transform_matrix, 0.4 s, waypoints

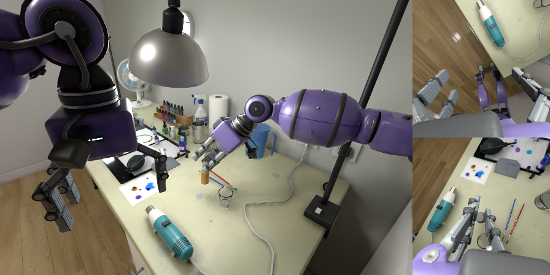R 692 -219 166, 39 49 -78, 56 -80 -22, 18. L 488 14 274, 0 0 -100, 0 -100 0, 128. Head -22 27. Camera 218 -34 512, 83 -33 -46, -37 -93 0
right matrix: 0.731 0.563 0.386 0.692 0.356 -0.797 0.487 -0.219 0.582 -0.218 -0.783 0.166; gripper: 0.018
left matrix: 1.000 0.001 -0.001 0.488 0.001 -1.000 -0.001 0.014 -0.001 0.001 -1.000 0.274; gripper: 0.128
head: -0.382 0.472

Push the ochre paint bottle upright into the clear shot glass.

right matrix: 0.775 0.458 0.436 0.639 0.260 -0.860 0.440 -0.276 0.576 -0.228 -0.785 0.161; gripper: 0.000
left matrix: 1.000 0.001 0.000 0.488 0.001 -1.000 -0.001 0.014 0.000 0.001 -1.000 0.275
